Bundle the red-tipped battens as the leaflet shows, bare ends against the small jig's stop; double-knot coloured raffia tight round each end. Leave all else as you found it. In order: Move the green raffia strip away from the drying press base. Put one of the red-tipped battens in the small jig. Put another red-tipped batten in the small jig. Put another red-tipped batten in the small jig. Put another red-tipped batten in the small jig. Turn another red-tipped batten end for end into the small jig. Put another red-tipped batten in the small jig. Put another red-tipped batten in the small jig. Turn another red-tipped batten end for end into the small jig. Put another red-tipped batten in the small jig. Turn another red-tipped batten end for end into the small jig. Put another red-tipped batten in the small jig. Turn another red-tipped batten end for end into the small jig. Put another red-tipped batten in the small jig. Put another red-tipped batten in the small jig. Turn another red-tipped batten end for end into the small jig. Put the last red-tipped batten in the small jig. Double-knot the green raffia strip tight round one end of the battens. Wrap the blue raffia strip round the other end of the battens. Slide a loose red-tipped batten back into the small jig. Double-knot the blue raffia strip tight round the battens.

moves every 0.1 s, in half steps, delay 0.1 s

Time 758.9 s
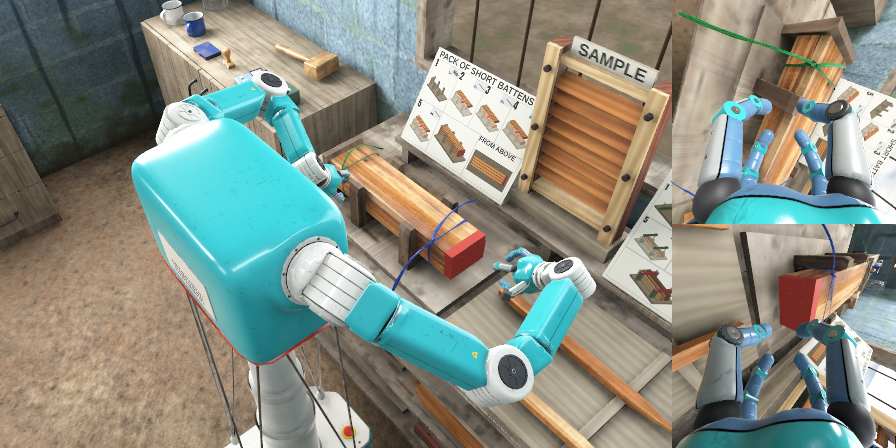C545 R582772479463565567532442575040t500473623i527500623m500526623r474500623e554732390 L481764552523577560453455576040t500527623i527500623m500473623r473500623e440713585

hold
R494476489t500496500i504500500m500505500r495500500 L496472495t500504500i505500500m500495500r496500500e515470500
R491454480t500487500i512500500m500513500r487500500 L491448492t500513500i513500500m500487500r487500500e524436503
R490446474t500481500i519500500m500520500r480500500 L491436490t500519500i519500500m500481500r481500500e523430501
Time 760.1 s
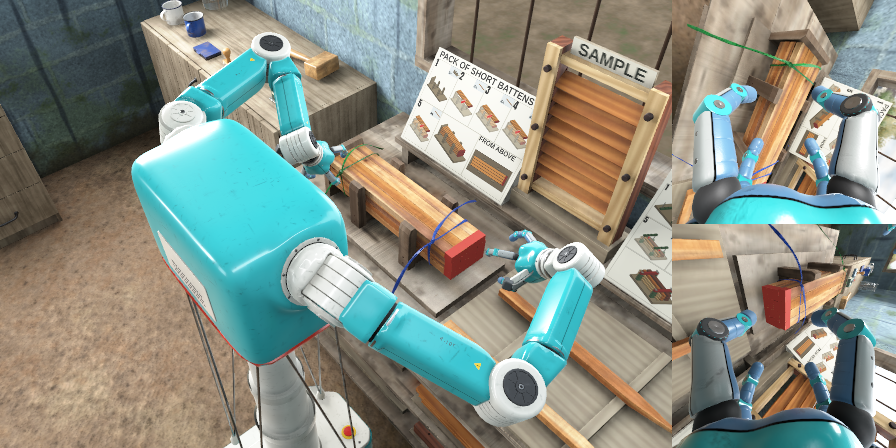C545 R578750469463565567532442575079t500454623i546500623m500546623r454500623e555721376 L478744549523577560453455576080t500547623i546500623m500454623r454500623e447687585

hold
R497498499
hold
hold
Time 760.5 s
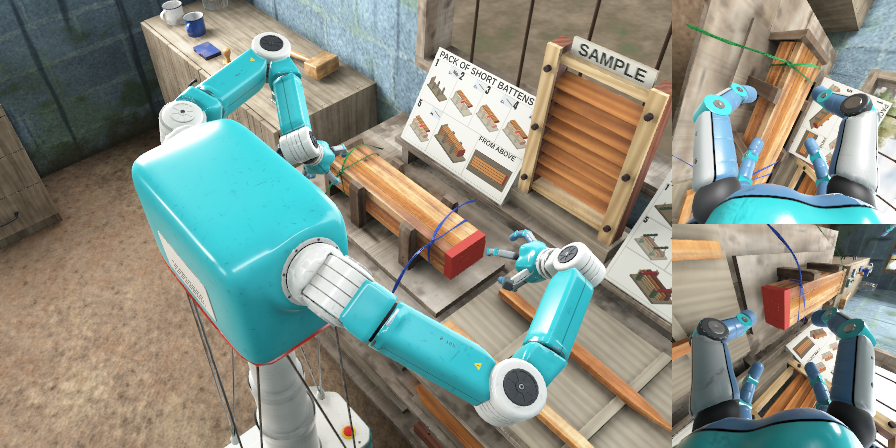C545 R578749469463565567532442574079t500454623i546500623m500546623r454500623e555721376 L478744549523577560453455576080t500547623i546500623m500454623r454500623e447687585

hold
hold
hold
hold
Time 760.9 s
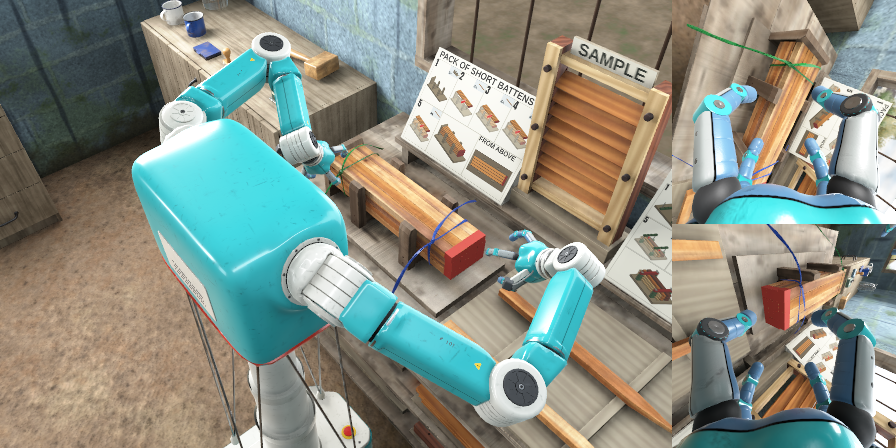C545 R578749469463565567532442574079t500454623i546500623m500546623r454500623e555721376 L478744549523577560453455576080t500547623i546500623m500454623r454500623e447687585

hold
hold
hold
hold
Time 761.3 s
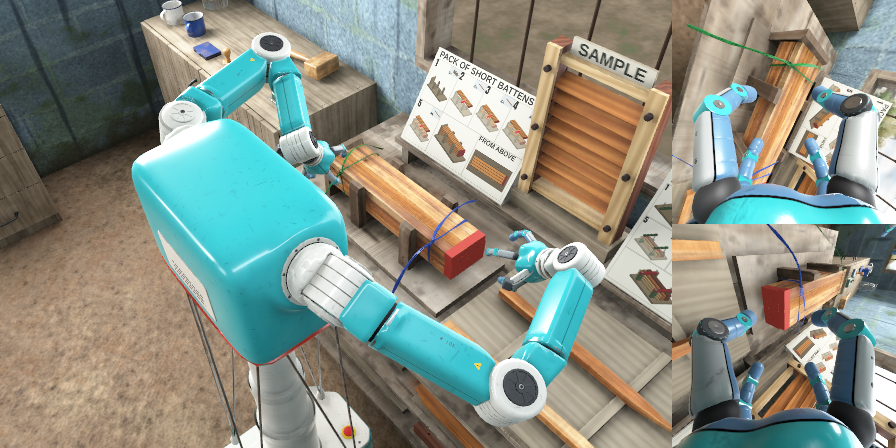C545 R578749469463565567532442574079t500454623i546500623m500546623r454500623e555721376 L478744549523577560453455576080t500547623i546500623m500454623r454500623e447687585

done
